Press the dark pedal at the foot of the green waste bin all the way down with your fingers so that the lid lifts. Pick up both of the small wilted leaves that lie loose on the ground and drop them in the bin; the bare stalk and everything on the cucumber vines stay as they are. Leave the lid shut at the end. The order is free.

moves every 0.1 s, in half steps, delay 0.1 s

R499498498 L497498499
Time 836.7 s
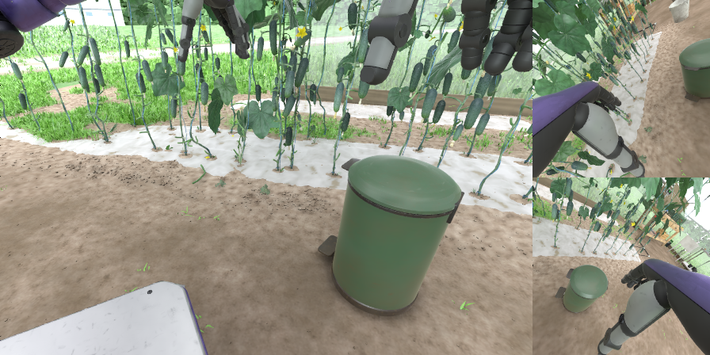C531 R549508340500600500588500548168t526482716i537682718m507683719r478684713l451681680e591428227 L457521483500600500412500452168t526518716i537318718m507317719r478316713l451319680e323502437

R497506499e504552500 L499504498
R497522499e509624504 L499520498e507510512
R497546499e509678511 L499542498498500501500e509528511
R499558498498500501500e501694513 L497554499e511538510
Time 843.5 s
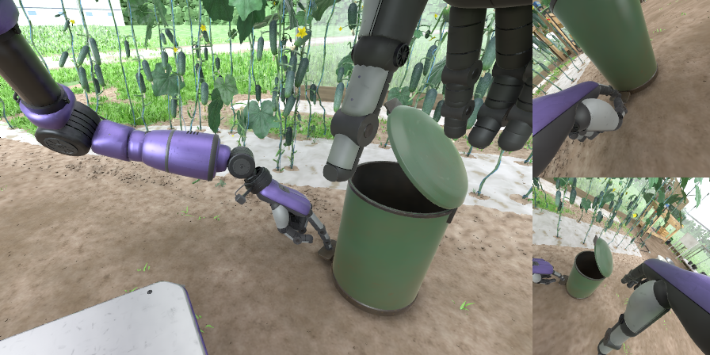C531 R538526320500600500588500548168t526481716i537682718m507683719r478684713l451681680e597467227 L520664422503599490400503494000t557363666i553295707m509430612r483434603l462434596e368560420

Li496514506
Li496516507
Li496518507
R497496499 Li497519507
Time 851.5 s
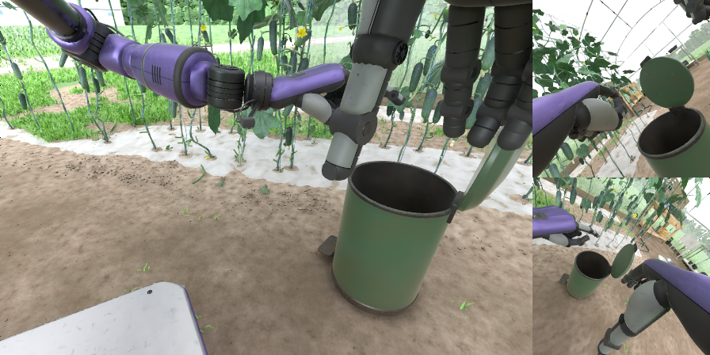C531 R537526320500600500588500548168t526481716i537682718m507683719r478684713l451681680e597466228 L555557414570570509430571490000t557363666i551308713m509430612r483434603l462434596e372513462

hold
Lt500501501i499500500
L500498500t499517519i494502501m500499502
Lt494550542i487505503m501498507r500500503l500500501
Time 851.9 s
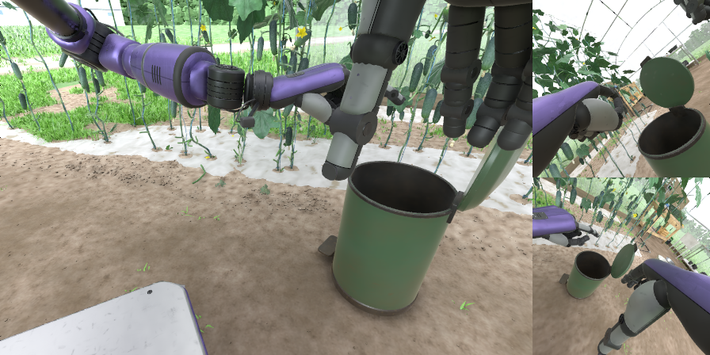C531 R537526320500600500588500548168t526481716i537682718m507683719r478684713l451681680e597466228 L555557414570571509430571490000t557368672i548308713m509430612r483434603l462434596e372513462

Lt483610552i487511506m501499510l501500503
Lt477626529i487508503m501496513r500498508l501499505
Lt478587505i489505501m501495511r500499506l502499504
Lt486544493r500499504
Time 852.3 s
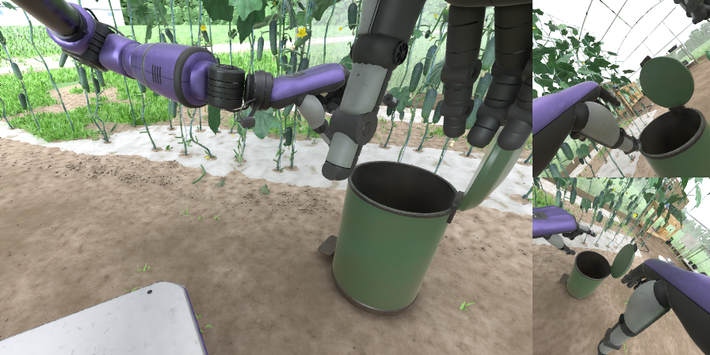C531 R537526320500600500588500548168t526481716i537682718m507683719r478684713l451681680e597466228 L555557414570571509430571490104t533501720i530318717m511425628r483433610l463433601e372513463

Lt494517496r500499503l501499502
Lt498509498
Lr500499502l500499502
Lr500498502l500499502
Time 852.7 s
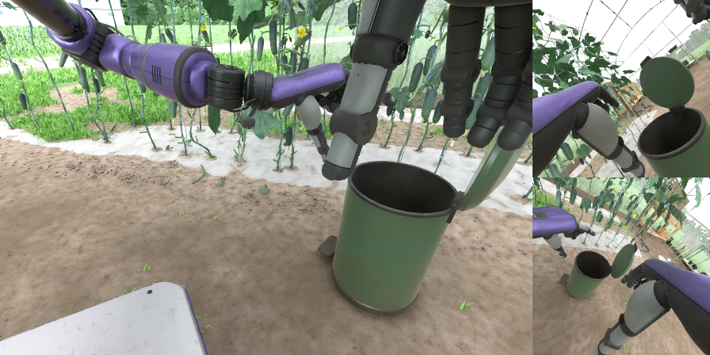C531 R537526320500600500588500548168t526481716i537682718m507683719r478684713l451681680e597466228 L555557414570571509430571490122t527519716i527318717m511424630r483431613l463432603e372513462

hold
Lr500499502
hold
hold
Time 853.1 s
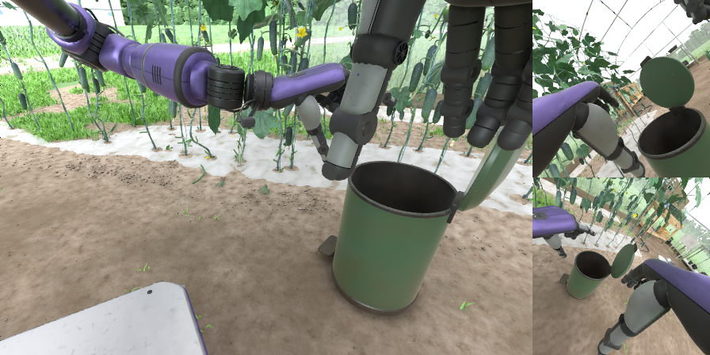C531 R537526320500600500588500548168t526481716i537682718m507683719r478684713l451681680e597466228 L555557414570571509430571490122t527519716i527318717m511424630r483430615l462432604e372513462

L478508518t499488501i499515502
L455518538t499483501i499520502
L439526553498498501500t500485501i500516501
L431532560t500487500i500513500
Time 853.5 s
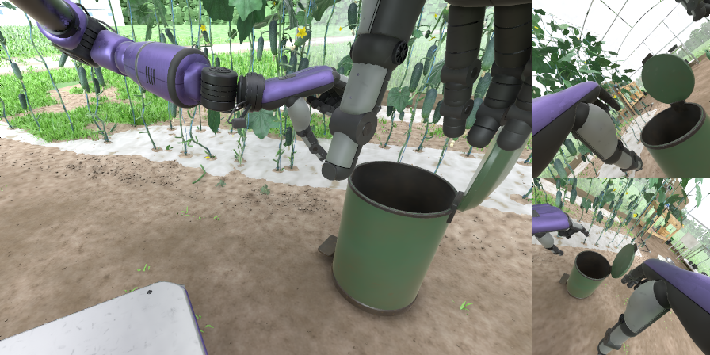C531 R537526320500600500588500548168t526481716i537682718m507683719r478684713l451681680e597466227 L546561421570571510430570489095t526502718i526338719m511424630r483430616l463432604e363507463

L424536563498496504500t500486500i500513500
L422538564497492507500t500487500i500513500
L420538560496490509500t500488500i500513500
L419538559496490512500t500489500i500513500
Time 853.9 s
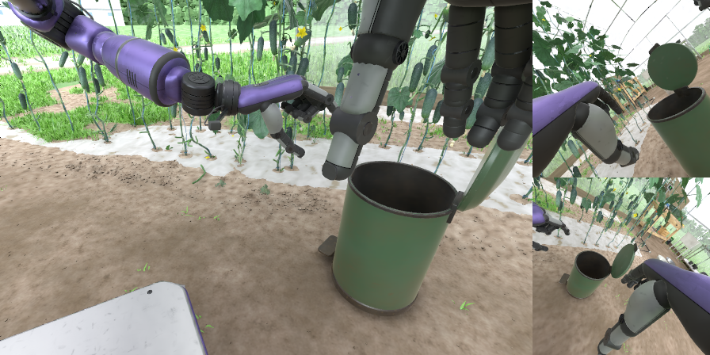C531 R537526320500600500588500548168t526481716i537682718m507683719r478684713l451681680e597466227 L529569435567574510428568484070t526486718i526355719m511424630r483430616l463432604e349495463

L417538555494488513500t500490500i500512500
L417540555495484515500t500490500i500512496
L416540551494482516500t500490500i500512489
L415540549493482519500t500490498i502512480
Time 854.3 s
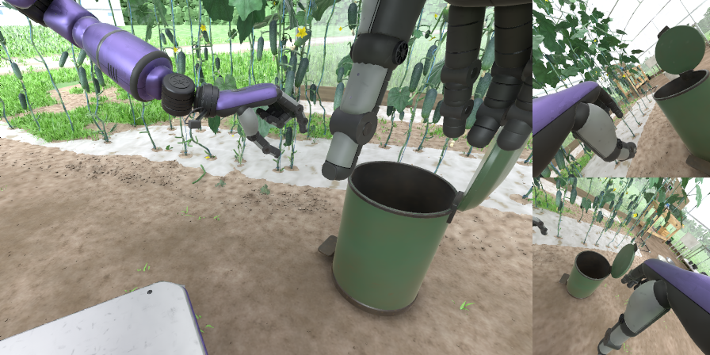C531 R537526320500600500588500548168t526481716i537682718m507683719r478684713l451681680e597466227 L513577445560579512425561475050t526474718i526371716m511424630r483430616l463432604e342484464

L415542549493482519500t500490491i501504491
L415540549493482519500t501491486i501503492
L413542550491482520500
L415540549491482520500t500498495
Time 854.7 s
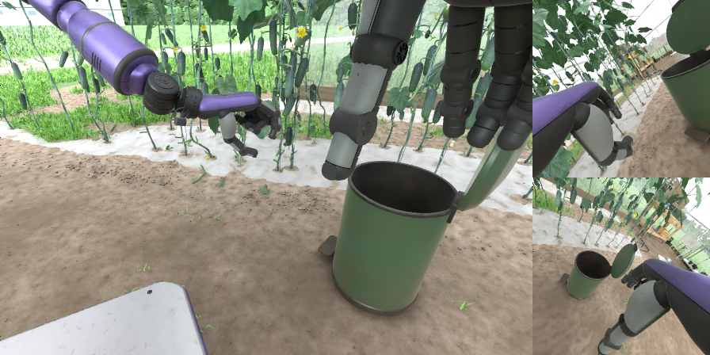C531 R537526320500600500588500548168t526481716i537682718m507683719r478684713l451681680e597466228 L491588457547587513422548459031t527460704i528381699m511424630r483430616l463432604e337467464

L414540547493482519500t501496493
L414540547493482519500t501496498i500501500r499500500
L413540550493482519500t500496500i501504499m500500496r499499497l501500497
L413540550493482519500t500500499i500499500m499500500r500499500l501500500
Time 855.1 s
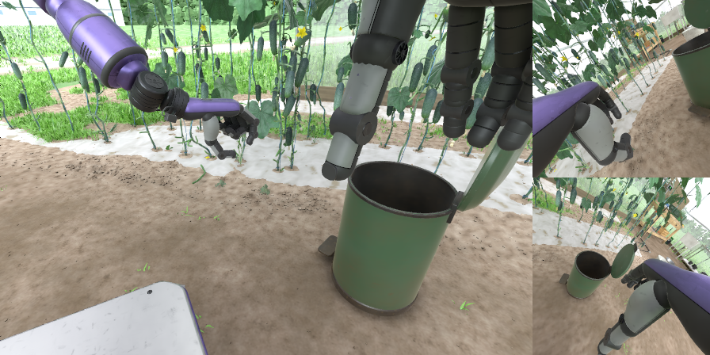C531 R537526320500600500588500548168t526481716i537682718m507683719r478684713l451681680e597466228 L472597468534593512424535446027t528456701i529382698m511424629r482430615l463432604e335457463

L415540549493482519500t501497496i500498500r500500501
L416540551493482519500t501501498m500500502
L415540549491484520500t501500498
L415538549493484519500t500501498
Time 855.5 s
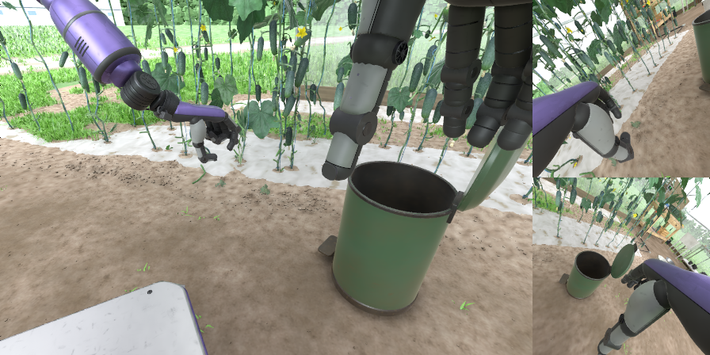C531 R537526320500600500588500548168t526481716i537682718m507683719r478684713l451681680e597466228 L453607478521597508428521434027t529456698i529380698m511424630r483430616l463432604e335450463

L417538552495482518500
L424540553494484516500
L450528537496490512500
L476512522500494507500e514514508
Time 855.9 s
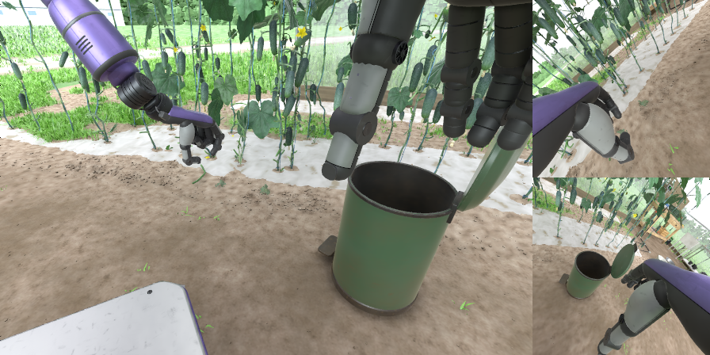C531 R537526320500600500588500548168t526481716i537682718m507683719r478684713l451681680e597466228 L437616488510599503434509426027t529455696i529380698m511424630r483430616l463432604e335448463

L488504515503496505500e518512510
L486508511e518512510
L489508512502498503500e515512509
L488508515499496503500e514516508
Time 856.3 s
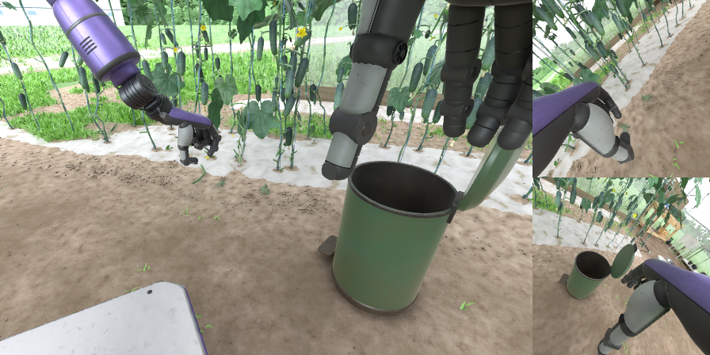C531 R537526320500600500588500548168t526481716i537682718m507683719r478684713l451681680e597466228 L434618492507600504435508424027t529455696i529380698m511424630r483430616l463432604e339446465

L488508515499496503500e514514508
L487508513e518508510
L487506513501498502500e517512508
L485506514501498502500e514510508
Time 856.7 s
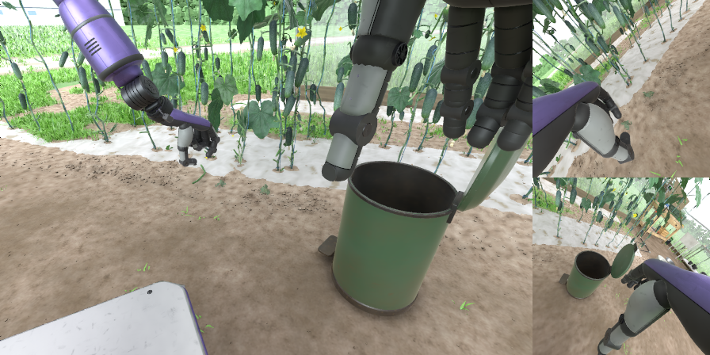C531 R537525320500600500588500548168t526481716i537682718m507683719r478684713l451681680e597466228 L432620495506600503437506423027t529455696i529380698m511424630r483430616l463432604e343445466

L485512514499498503500e514514508
L491512523499496503500e518514510
L489514528499496503500e521518510
L487516527499498503500e524516511
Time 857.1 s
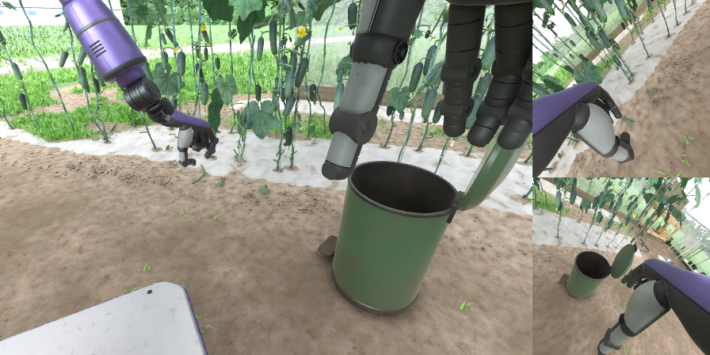C531 R537526320500600500588500548168t526481716i537682718m507683719r478684713l451681680e597466228 L430624500503600502438503421027t529455696i529380698m511424630r483430616l463432604e348446468

L487516527499498503500e524516511
L489512528498496501500e520518509
L491516531e524524511
Re501512490 L495520536501498502500e526528512
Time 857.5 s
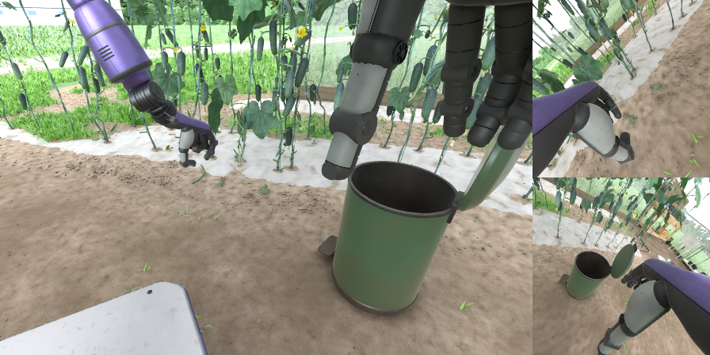C531 R537526320500600500588500548168t526481716i537682718m507683719r478684713l451681680e597467228 L428629506501600500440501420027t529455696i529380698m511424630r483430616l463432604e353447470

Re500510488 L499520539e525532510
L501518539503498501500e527534509
Re503506486 L499520539503498501500e530534510
L503524538e544532513
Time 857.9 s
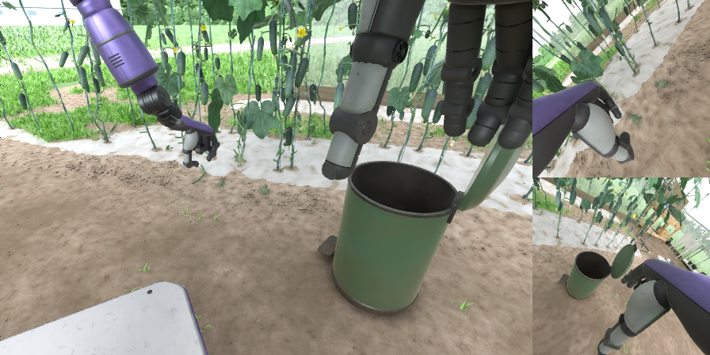C531 R537526320500600500588500548168t526481716i537682718m507683719r478684713l451681680e597467228 L428636515499600499441498419027t529455696i529380698m511424630r483430616l463432604e357453472

L510518541503498498500e559524515
L507520538e573524518
L510520539e571524514
L507522538e570528513
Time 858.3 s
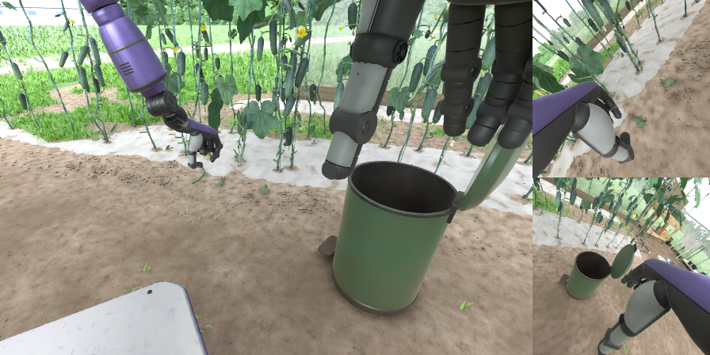C531 R537526320500600500588500548168t526481716i537682718m507683719r478684713l451681680e597467228 L430642524499600498441498419027t528455696i529380698m511424630r483430616l463432604e367457474

L511512529e556526510
Le542512507
hold
hold
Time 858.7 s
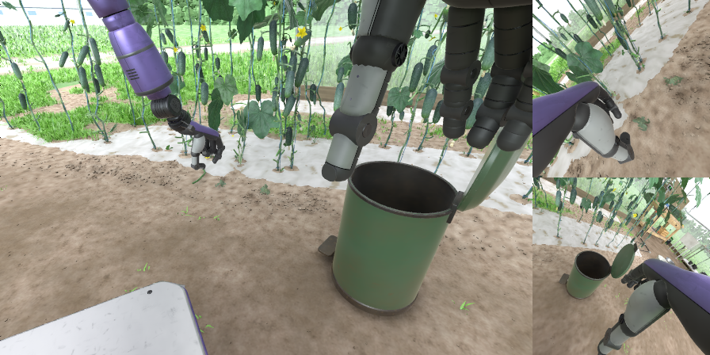C531 R537526320500600500588500548168t526481716i537682718m507683719r478684713l451681680e597466228 L432643528500600499441500419027t529455696i529380698m511424630r483430616l463432604e372459475

hold
hold
hold
L499496503
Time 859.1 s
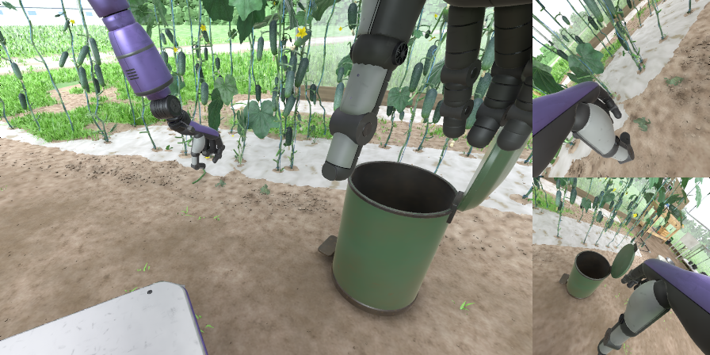C531 R537526320500600500588500548168t526481716i537682718m507683719r478684713l451681680e597466228 L431643528500600500441500419027t529455696i529380698m511424630r483430616l463432604e372459475

L499494503
L499490506500502500500
L499486510502502499500
L500484512502502499500
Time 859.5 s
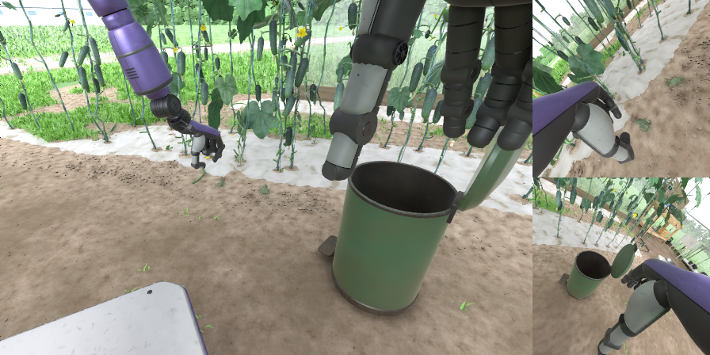C531 R537526320500600500588500548168t526481716i537682718m507683719r478684713l451681680e597466228 L432642529500600501441500420027t529455696i529380698m511424630r483430616l463432604e371458475

L499482513502502499500
L498478515501502497500
L496478519501504497500
L497476521
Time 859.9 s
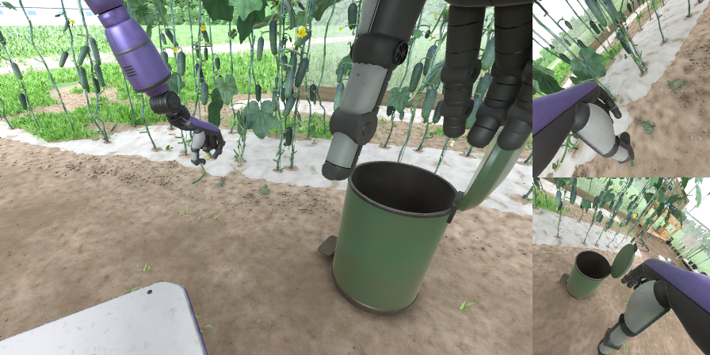C531 R537526320500600500588500548168t526481716i537682718m507683719r478684713l451681680e597466228 L431639533501600501439502421027t529455696i529380698m511424630r483430616l463432604e366457474

L495472522502504499500
L494470520502506499500
L492470521502504499500
L492470524502504496500
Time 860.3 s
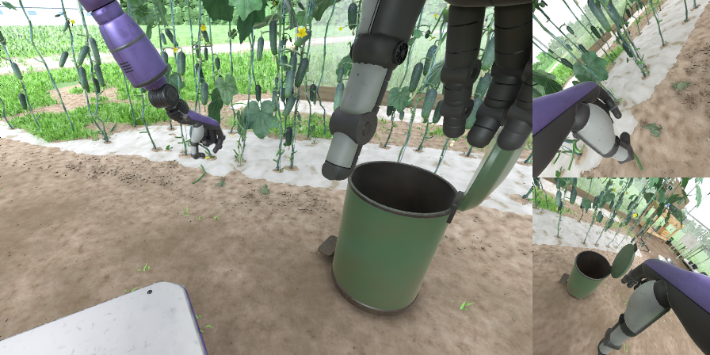C531 R537526320500600500588500548168t526481716i537682718m507683719r478684713l451681680e597466228 L431633538502600502436503423027t528455696i529380698m511424630r483430616l463432604e360456473

L489468524502506496500
L483468522502506499500
L487464520503506498500
L484466520503506498500
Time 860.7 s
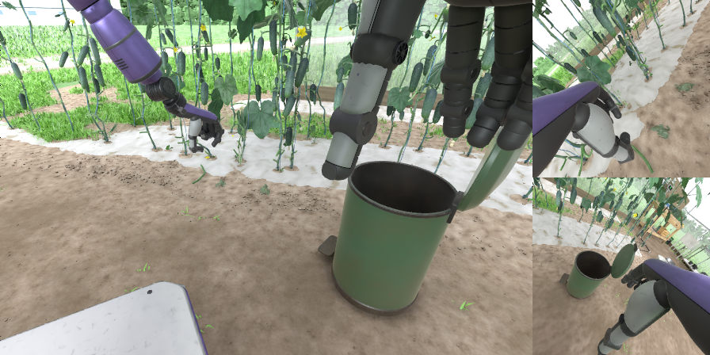C531 R537526320500600500588500548168t526481716i537682718m507683719r478684713l451681680e597466228 L429627543503600504432505427027t529455696i529380698m511424630r483430616l463432604e350457470

L478470518502506499500
L480470517502506499500
L478472514500504500500
L434516485494506506500
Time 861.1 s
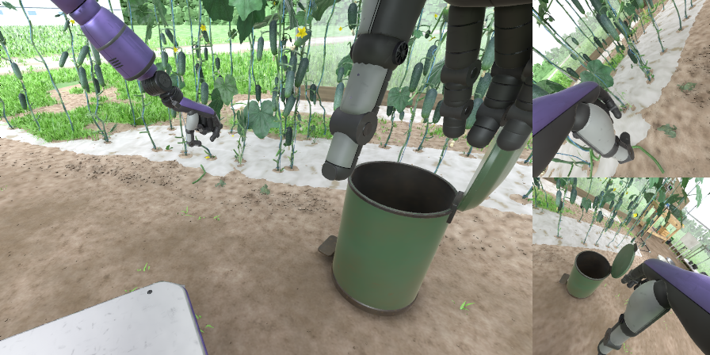C531 R537526320500600500588500548168t526481716i537682718m507683719r478684713l451681680e597466228 L425623548503600504428505431027t528455696i529380698m511424630r483430616l463432604e341460466

L418536467494510506500
L484478505505508492500
L530432533510504489500
L522444519505504497500e504500502
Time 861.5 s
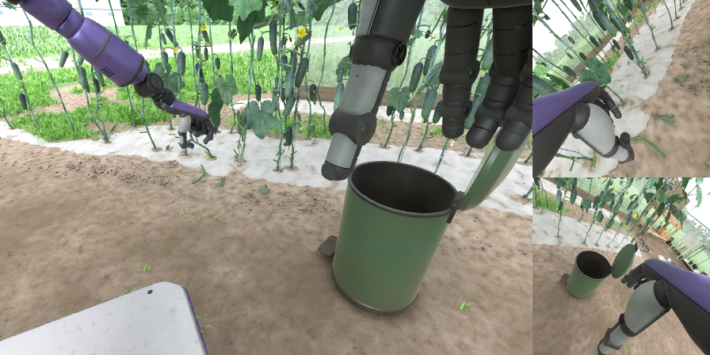C531 R537526320500600500588500548168t526481716i537682718m507683719r478684713l451681680e597466228 L421621550505600505424507436027t528456696i529380698m511424630r483430616l463432604e329471459

L490496495499506503500e497520495
R498502501 L479512490500506500500e488536489
L490500492503506498500e486542485
L492504491502508499500e493542488
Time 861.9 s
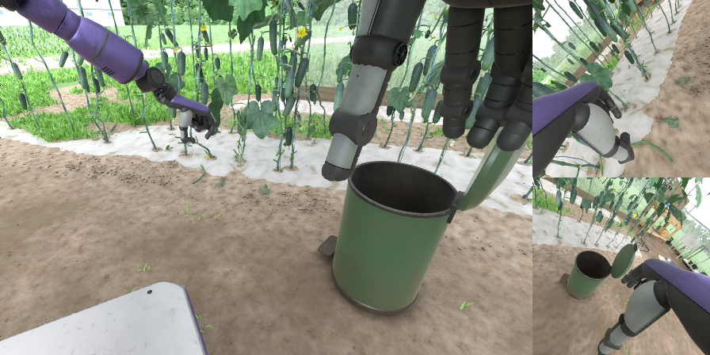C531 R537526320500600500588500548168t526481716i537682718m507683719r478684713l451681680e597466227 L419622550503600505420506440027t528456696i529380698m511424630r483430616l463432604e325477456

L496514490500508500500e502544492
L496518490498506501500e502552489
R497496499 L502514492500506500500e504554488
L504516488500508500500e506554487
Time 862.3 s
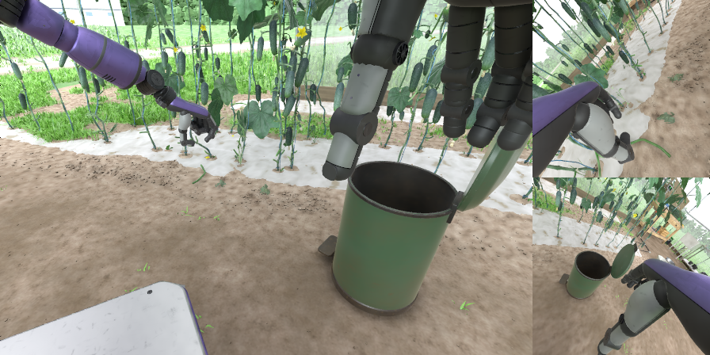C531 R537526320500600500588500548168t526481716i537682718m507683719r478684713l451681680e597466227 L419626549502600504417504445027t528456696i529380698m511424630r483430616l463432604e323487453

L507518489500506500500e508558486
L508520486500506500500e506556484
L512520485502506499500e511554488
L514520484500508500500e516554488
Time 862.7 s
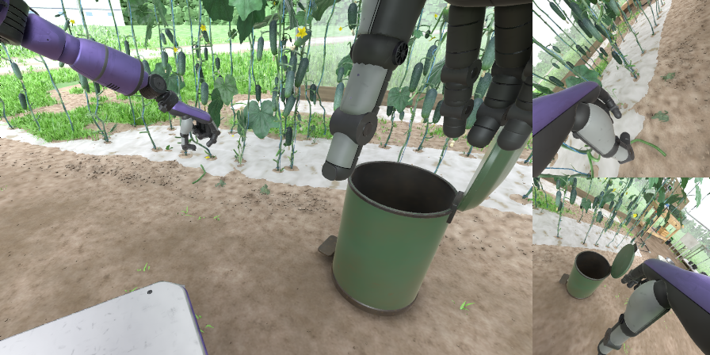C531 R537526320500600500588500548168t526481716i537682718m507683719r478684713l451681680e597467228 L421632546502600503414503450027t528456696i529380698m511424630r483430616l463432604e324498449

L516518485500508500500e519556488
L516518485500506500500e521554489
L518518484500506500500e521550489
L521516484500506500500e522546491
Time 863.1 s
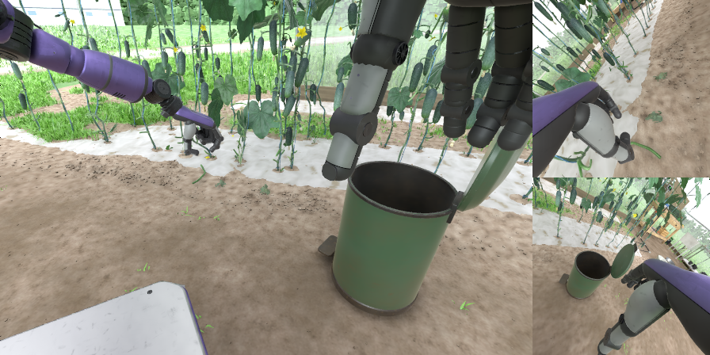C531 R537526320500600500588500548168t526481716i537682718m507683719r478684713l451681680e597466227 L425636543501600502411502455027t528456696i529380698m511424630r483430616l463432604e326507446

L520518483500506500500e523546492
L519516485500504500500e525544491
L518512487499504498500e526540493
L519510488499504498500e526536496
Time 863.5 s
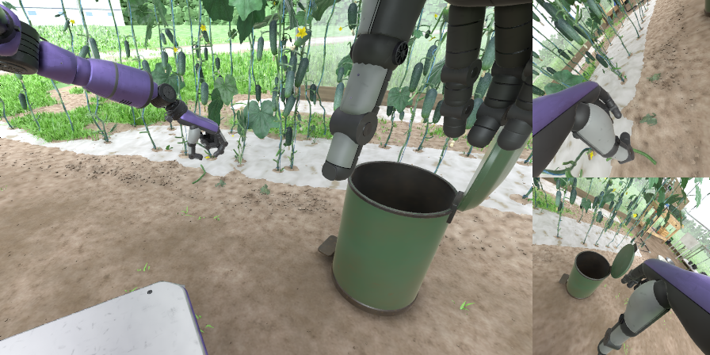C531 R537525320500600500588500548168t526481716i537682718m507683719r478684713l451681680e597466228 L430640540500600501409501459027t528456696i529380698m511424630r483430616l463432604e329515445

L516512488500504500500e525534494
L515508490500504500500e523530495
L514500491e522526498
L509504492500502500500
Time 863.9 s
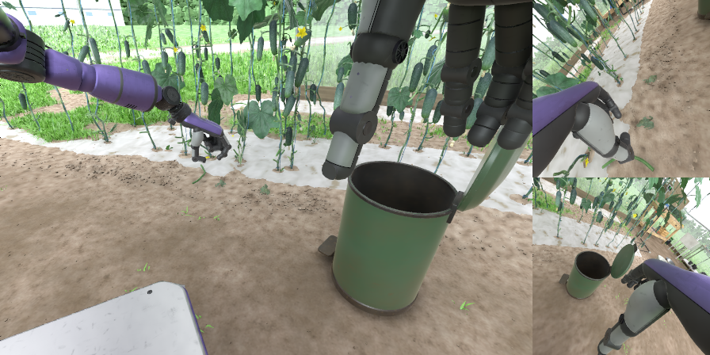C531 R537526320500600500588500548168t526481716i537682718m507683719r478684713l451681680e597466228 L434643537499600500408499462027t528456696i529380698m511424630r483430616l463432604e332519443

L508504495
L505500497502502499500
hold
L499500498499500498500
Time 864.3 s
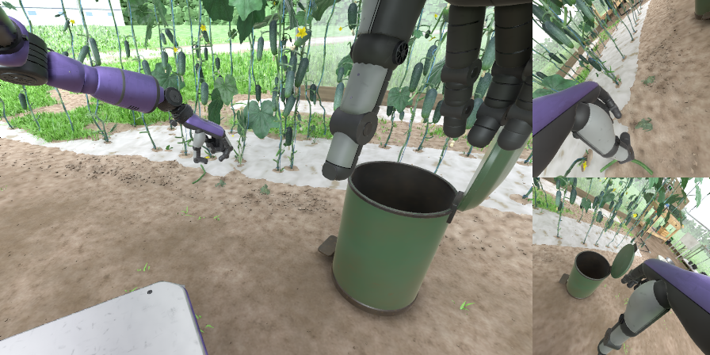C531 R537526320500600500588500548168t526481716i537682718m507683719r478684713l451681680e597466228 L435644536500600500407500463027t528456696i529380698m511424630r483430616l463432604e333520443

hold
hold
L499496498
hold
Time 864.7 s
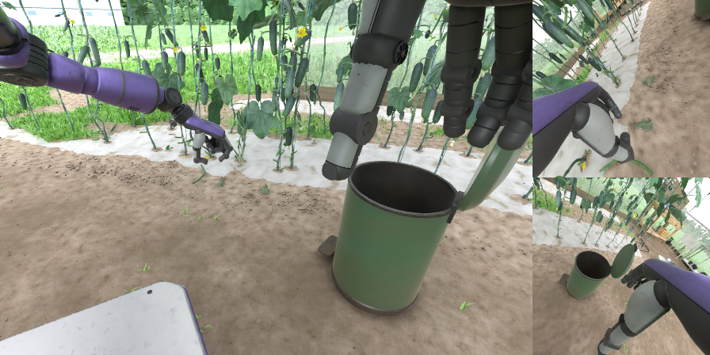C531 R537526320500600500588500548168t526481716i537682718m507683719r478684713l451681680e597466228 L435644536500600500407500463027t528456696i529380698m511424630r483430616l463432604e333521443

hold
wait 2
L499500498500502500500
L505516492500508500500
L511532484500516500500
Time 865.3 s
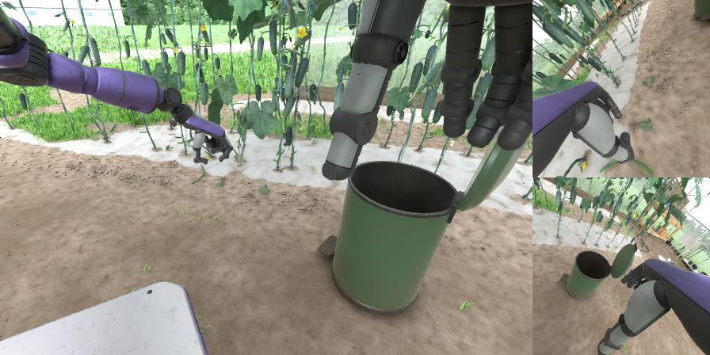C531 R537526320500600500588500548168t526481716i537682718m507683719r478684713l451681680e597466228 L435644536500600500407500464027t528456696i529380698m511424630r483430616l463432604e335522443

L518546477502522499500
L521550477502526499500
L522552474502526499500
L518550477502524499500
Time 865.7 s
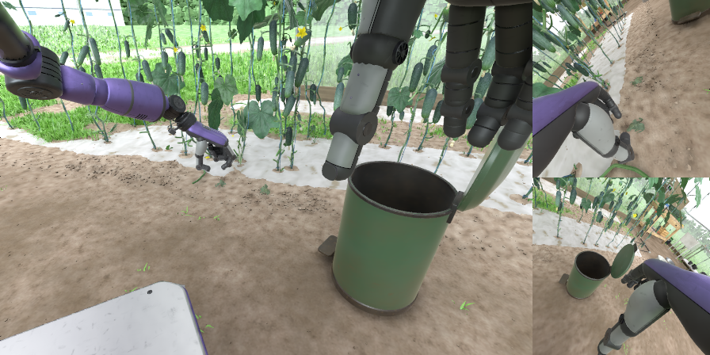C531 R537526320500600500588500548168t526481716i537682718m507683719r478684713l451681680e597466228 L439655531501600500402501483027t528456696i529380698m511424630r483430616l463432604e345533441

L513548483502516499500
L507546493501508502500
L502538496501502502500
L501526497
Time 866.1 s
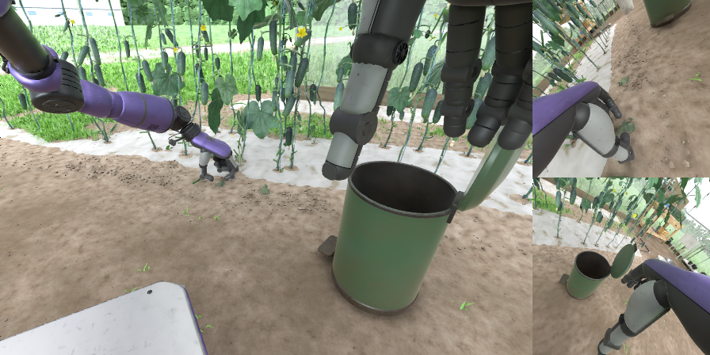C531 R537526320500600500588500548168t526481716i537682718m507683719r478684713l451681680e597466228 L442666528501600499400501495027t528456696i529380698m511424630r483430616l463432604e356539440

L497512499
L500502500
hold
hold
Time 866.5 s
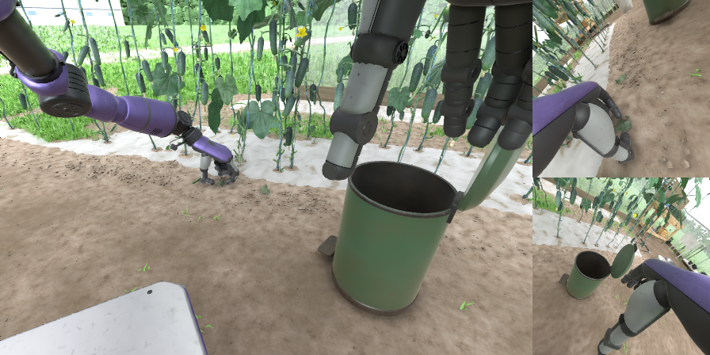C531 R537526320500600500588500548168t526481716i537682718m507683719r478684713l451681680e597466228 L442669528501600500400501494027t528456696i529381697m511424630r483430616l463432604e357540440

L497496499t501496500i500504501
L497494499t500499500i500501500
Lt500499500i500501500m500500498r500500498l500500498
L499496498500496500500t500499499i500501499m500500496r500499496l500499496
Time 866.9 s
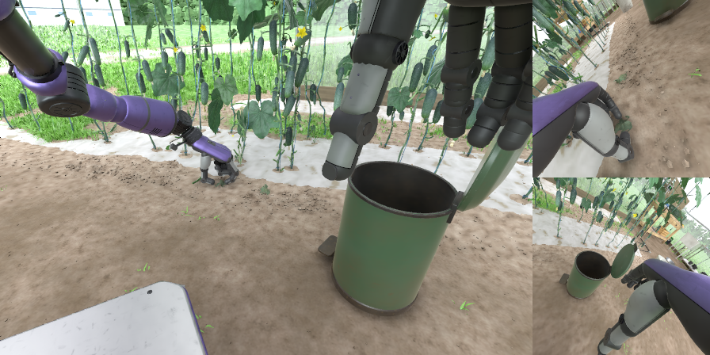C531 R537526320500600500588500548168t526481716i537682718m507683719r478684713l451681680e597466228 L442669528501600500400501494024t529454696i529383698m511424630r483430616l463432604e356540440

L491498494500484500500m500500495r500499496
L482498490502472499500t500494500i500504500m500500503r500500502l501500502
L473498484502466499500t500492501i500504501
L470496479501466497500t500495501i500504501e438486480
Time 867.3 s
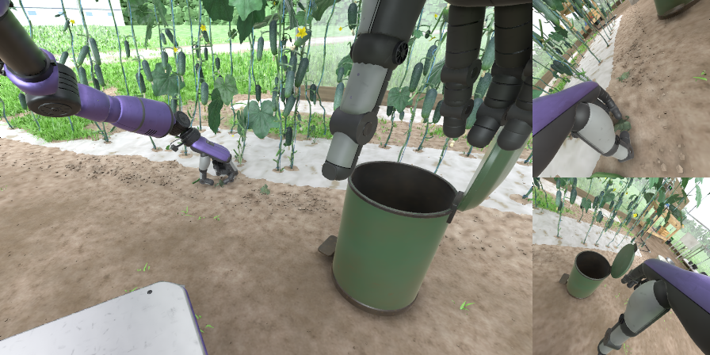C531 R537526320500600500588500548168t526481716i537682718m507683719r478684713l451681680e597466228 L439669527500600500402500478019t529450695i529385697m511424628r483430614l463431603e345538436

L467498474501474497500t500497500i500505500
L464498469501484497500t500501499i500502499m500500499r500500499l500500499
L463498467499500498500m500500496r500500497l500500497
L463500467500514500500t500501500i500501500m500500495r500499496l500500496
